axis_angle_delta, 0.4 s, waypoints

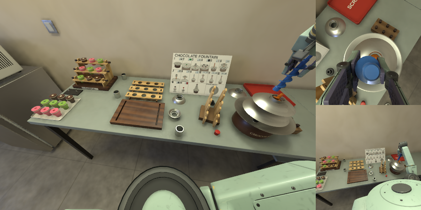R 679 -473 359, 27 -41 -87, -83 -56 0, 29. Base. Camera 237 10 551, 70 9 -71, 12 -99 0

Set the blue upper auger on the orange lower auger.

position: 0.1 -0.3 0.1; rotation: -0.93 -0.36 -0.09 0.4; gripper: 2.0
